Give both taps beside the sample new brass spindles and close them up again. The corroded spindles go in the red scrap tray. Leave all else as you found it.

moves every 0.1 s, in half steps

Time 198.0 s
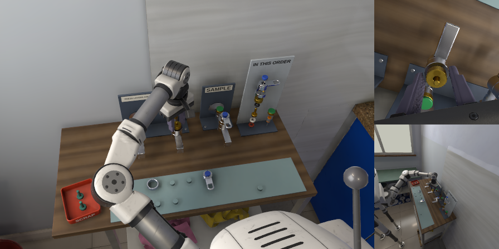C550 R497706423500600500436500424037e460664340

R500500500500384500500e501498498
R500498500498384499500e499502502
R500500500498384499500
R500502500498384499500e506484496
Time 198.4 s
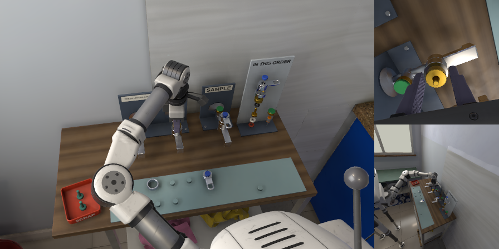C550 R497706423500600500513500401037e460664340

R501500498498392499500
R500500500500404500463e501498498
R500500500500434500500e497510503
R500502500498464499500
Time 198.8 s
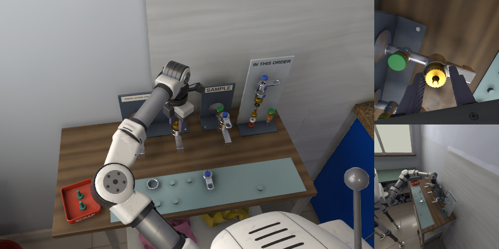C550 R497706422500600500572500430037e461663339

R500498500500486500500
hold
hold
R503498499500500500500
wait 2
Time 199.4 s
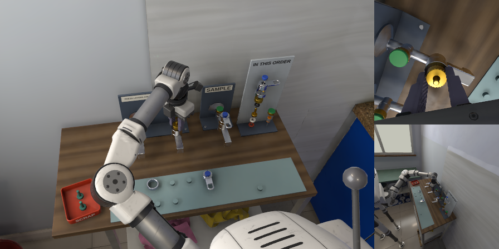C550 R497706423500600500576500436027e461662339

R503498499500548500500
R503498499500594500500
R503498499502616501500
R503498499502618501500
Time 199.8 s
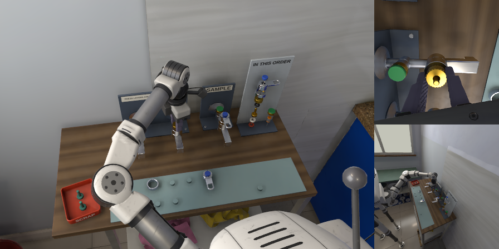C550 R497706423500600500534500406027e460666340

R503498499502618501500
R503498499502618501500
R503498499504618501500
R503498499504618499500e491532507
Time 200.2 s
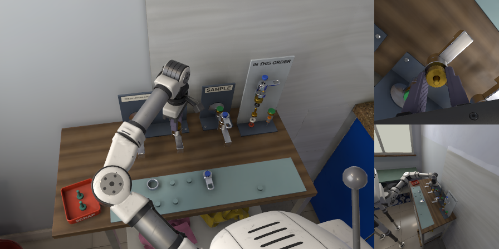C550 R497707423500600499454499411027e459671343

R501496498503620499500
R501498498503620499500e496504499
R501498498503618499500
R501496498503618499500
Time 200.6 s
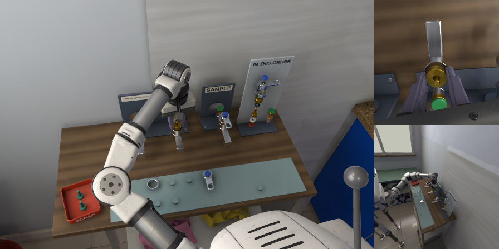C550 R497707423499600499403499475027e459674344

R501498498503618499500e498496495
R501498498503618499500
R501496498501618498500
R501498498501618498500e499500497
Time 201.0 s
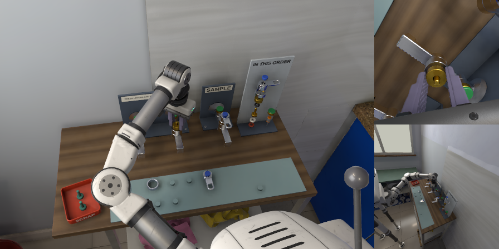C550 R497707423499600500417499556027e458675344

R501498498501616498500e500490494
R499498497500616500500
R499498497500616500500e500500500
R499498497500616500500e501494498
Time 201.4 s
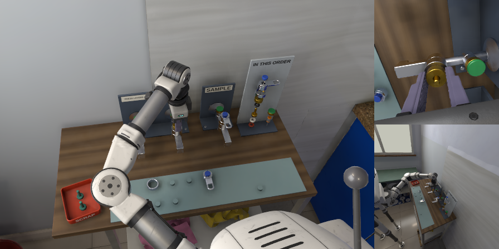C550 R497707423500600500486500599027e458674343

R499498497502616501500
R498498499502616501500e499508504
R500498500502616501500e501494498
R500498500502616501500
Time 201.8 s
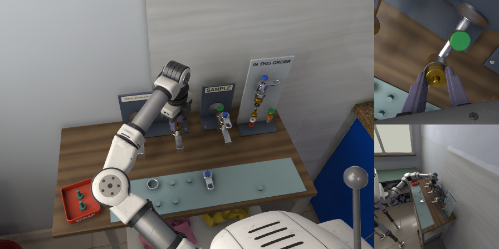C550 R497707423500600499564500577027e458674344

R500498500502616501500e498504499
R500498500502616501500e500492494
R500498500503616499500
R500496500503608499510
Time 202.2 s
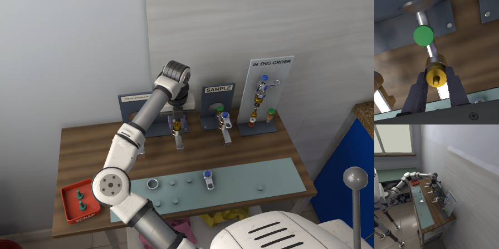C550 R497707422500600499600500504027e458674344

R500496500503570499500
R500496500503528499500
hold
R500500500
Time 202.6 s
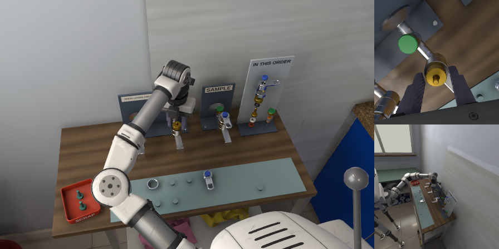C550 R497706422500600500596500473037e458675344

hold
R500502500500492500500
R500500500500454500500
R500500500500412500500
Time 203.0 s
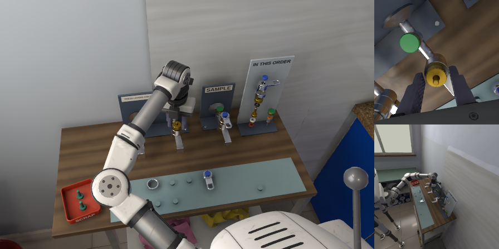C550 R497706422500600500599500486037e458675344

R500500500498390499500
R500500500498384499500
R500500500500384500500e505470487
R500500500500384500500
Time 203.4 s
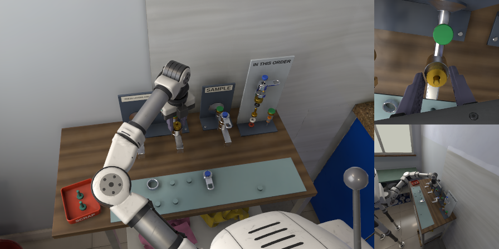C550 R497707423500600500578500562037e459670342

R501500498498384499500
R500500500499384497500
R500500500500384500500
R500500500500384500500e501494496
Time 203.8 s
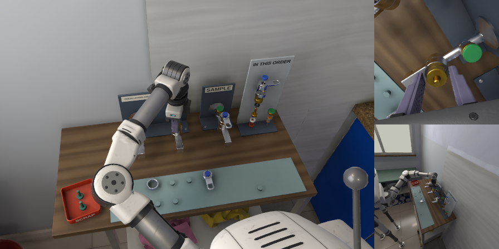C550 R497706422500600500507500600037e460664340

R502500501500384500500
R500502500498384499500e497506501
R500498500498384499500
R500500500500384500500e497506501
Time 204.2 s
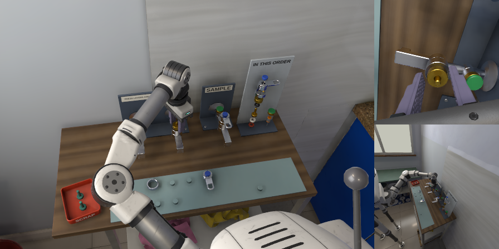C550 R497707422500600500431500572037e461664340

R500500500500384500500e496506499
R500502500500384500500e498502499
R500500500500384500500e499502502
R500500500498384499500
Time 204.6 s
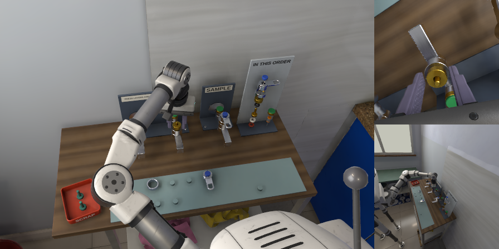C550 R497707422500600500400500497037e460665340

R500500500498384499500e499504502
R500498500500384500500
R500500500500384500500e498504499
R500500500500384500500e497506501
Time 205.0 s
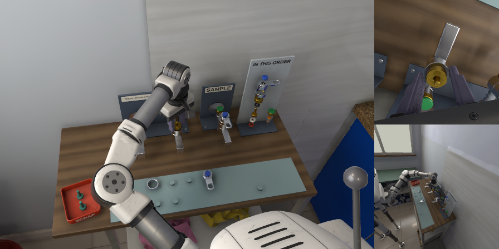C550 R497706422500600500435500424037e460664340

R500502500498384499500
R500500500498384499500e500500500
R500498500498384499500
R500500500498386499500e504488495
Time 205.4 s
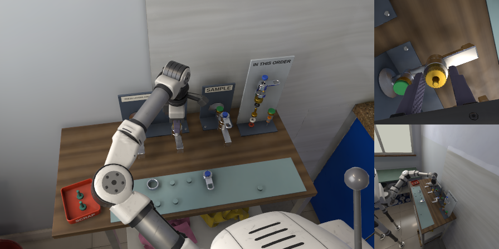C550 R497707422500600500513500401037e460664340

R500500500500392500500
R501502498500404500463
R500500500500432500500e505490498
R500500500498464499500
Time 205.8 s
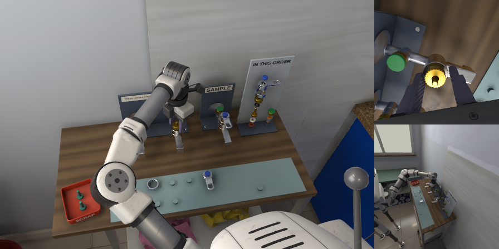C550 R497707422500600500572500430037e462660338

R500500500500486500500
R500500500500496500500
hold
hold
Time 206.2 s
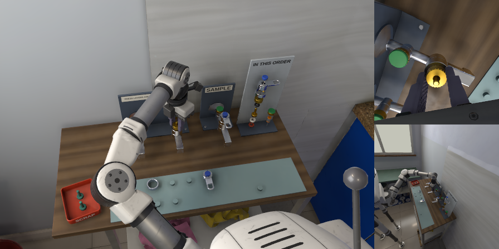C550 R497707423500600500576500435027e462660338

hold
hold
R503500499500548500500e492520506
R503498499500594500500
R503498499502616501500
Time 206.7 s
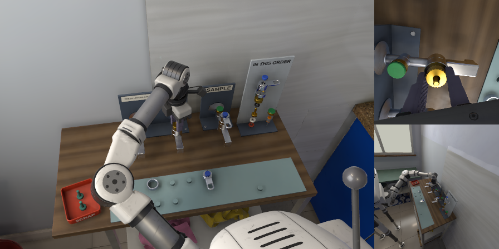C550 R497707423500600500543500410027e461664340

R503498499502618501500
R503498499502618501500
R503498499502618501500
R503498499503618499500
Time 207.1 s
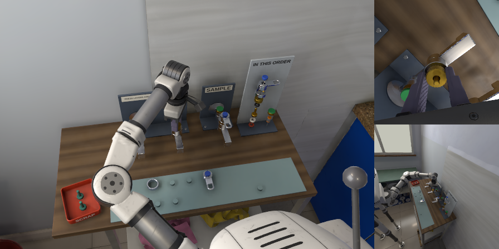C550 R497707423500600499463499407027e459669342

R503498499504618499500
R501498498504618499500
R501498498503618499500
R501498498503620499500e496508499
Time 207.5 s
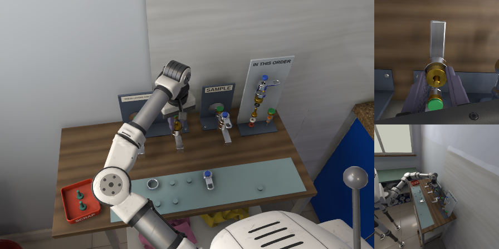C550 R497707423499600499406499465027e459673344

R501498498503620499500
R501498498503618499500
R501498498501618498500e498496495
R501498498501618498500
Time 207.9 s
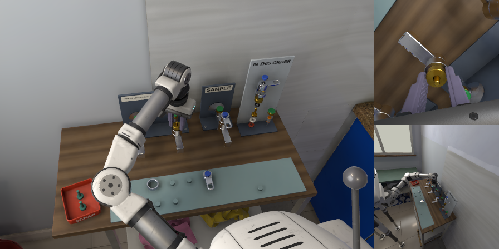C550 R497707423499600500412499547027e458674344

R501498498501618498500
R501498498501618498500e497502497
R501498498501616498500e500490494
R499498497501616498500
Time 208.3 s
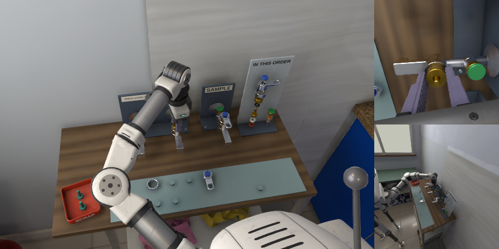C550 R497707423499600500476500597027e458674343

R499498497500616500500e499500497
R499498497500616500500e501492498
R500498500500616500500
R500498500502616501500e497510501
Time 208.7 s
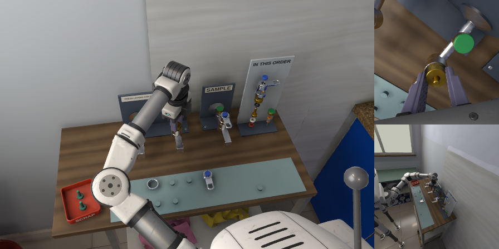C550 R497707423500600500556500583027e458674343

R500498500502616501500e501494498
R500498500502616501500
R500498500502616501500
R500498500503616499500
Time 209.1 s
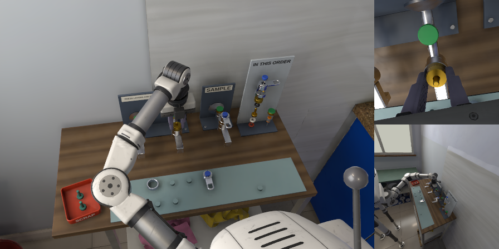C550 R497707422500600499599500514027e458675344

R500498500503608499510
R500496500503570499500
R500496500503528499500
hold
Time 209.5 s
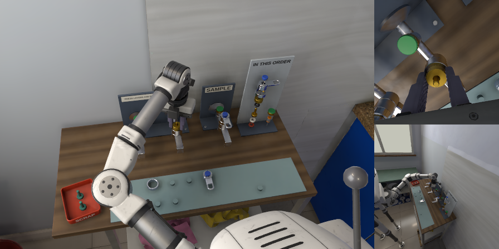C550 R497707422499600499596500473032e458678345

hold
R500500500
R500502500500492500500
R500502500500454500500
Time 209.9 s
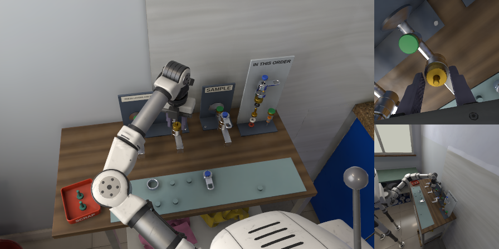C550 R497707422500600500598500478037e458678345

R500500500500412500500
R500500500498388499500
R500500500499384497500
R500502500501384498500
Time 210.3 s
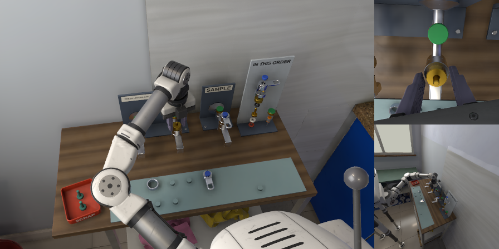C550 R497707423500600500585500553037e458674344

R500500500500384500500
R500500500498384499500
R500500500498384499500e508468490
R500500500498384499500
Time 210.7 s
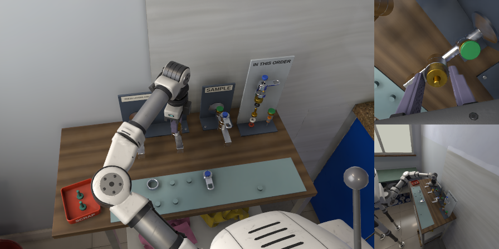C550 R497707423500600500517500599037e459669341

R501500498500384500500
R500500500500384500500
R500500500498384499500e501496498
R500500500499384497500
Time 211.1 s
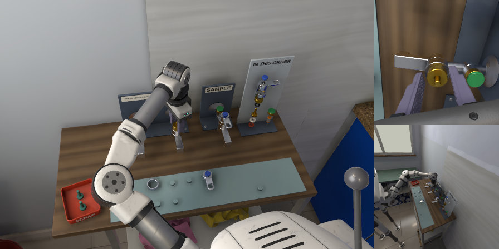C550 R497707422500600500438500579037e460664340

R500502500500384500500e497508501
R500498500500384500500
R502500501498384499500e503496499
R500498500498384499500e499502502
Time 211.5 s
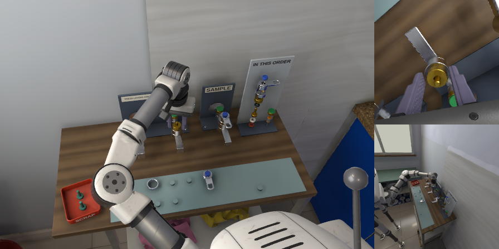C550 R497707423500600500400500507037e461664340

R500500500498384499500
R500500500500384500500e497504501
R500500500499384502500
R500502500498384499500e497506501
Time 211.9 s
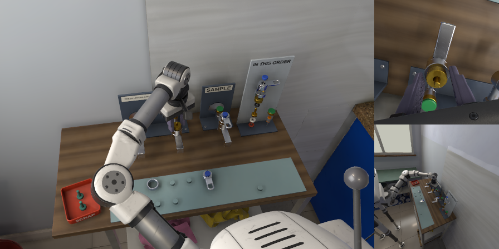C550 R497707423500600500428500431037e460664340

R500500500498384499500e499504502
R500500500500384500500e500502500
R500500500500384500500e500502500
R500500500498384499500
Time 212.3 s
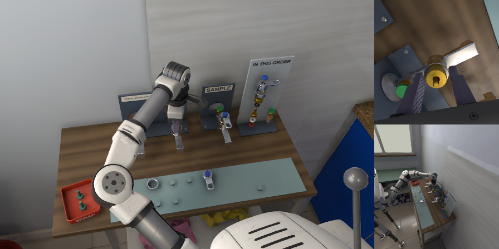C550 R497707422500600500503500400037e460665340

R500500500498386499500e506482496
R500498500498392499500e501494498
R500500500500404500463e497504501
R500502500500432500500
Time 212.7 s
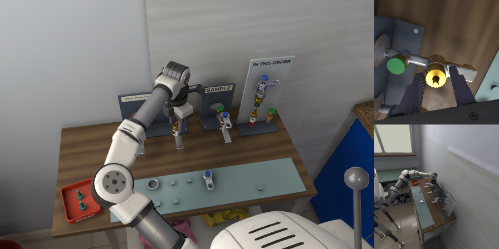C550 R497707423500600500569500427037e461663339

R500500500500464500500
R500500500500486500500
R500500500
hold
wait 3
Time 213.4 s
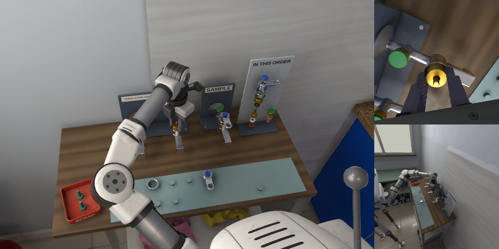C550 R497707423500600501576501435028e461662339

R501500498500546500500
R501500498500592500500
R501500498500614500500
R501500498502616501500
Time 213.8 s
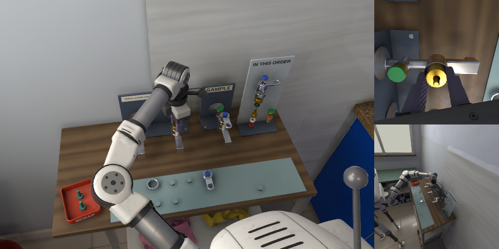C550 R497707423500600500535500406028e460666340

R501500498502616501500
R501500498502616501500e493532513
R501498498502616501500
R501498498502618501500
